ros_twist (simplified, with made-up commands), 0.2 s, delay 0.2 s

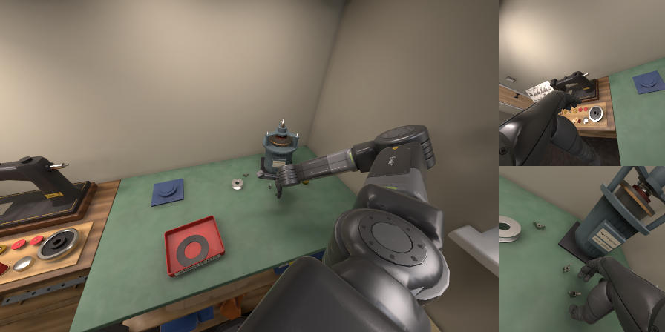R 346 -536 38, 0 0 -100, 60 -80 0, 53, tips 15 12 124, 24 81 125, 6 81 125, -10 40 66, -21 39 59. L 530 146 418, 0 0 -100, -100 0 0, 96, tips 15 12 123, 21 -106 124, 4 -106 125, -13 -107 122, -28 -104 102. Base. Head -44 40. Camera 57 -61 649, 54 -53 -65, -69 -72 1

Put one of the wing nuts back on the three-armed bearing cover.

right_twist: {linear: {x: -0.007, y: -0.001, z: -0.027}, angular: {x: 0.01, y: 0.00, z: 0.61}}
right_gripper: {position: 0.035}
right_thumb: {thumb_x: 0.000, thumb_y: 0.059, thumb_z: 0.000}
right_index: {index_x: -0.005, index_y: -0.056, index_z: 0.000}
right_middle: {middle_x: 0.000, middle_y: -0.057, middle_z: 0.000}
right_ring: {ring_x: 0.000, ring_y: 0.000, ring_z: 0.000}
right_little: {little_x: 0.000, little_y: 0.000, little_z: 0.000}
left_twist: {linear: {x: 0.000, y: 0.000, z: 0.000}, angular: {x: 0.00, y: 0.00, z: 0.00}}
left_gripper: {position: 0.096}
left_thumb: {thumb_x: 0.000, thumb_y: 0.000, thumb_z: 0.000}
left_index: {index_x: 0.000, index_y: 0.000, index_z: 0.000}
left_middle: {middle_x: 0.000, middle_y: 0.000, middle_z: 0.000}
left_ring: {ring_x: 0.000, ring_y: 0.000, ring_z: 0.000}
left_little: {little_x: 0.000, little_y: 0.000, little_z: 0.000}
cmd_vel: {linear: {x: 0.000, y: 0.000}, angular: {z: 0.00}}
head: {pan: 0.00, tilt: 0.00}
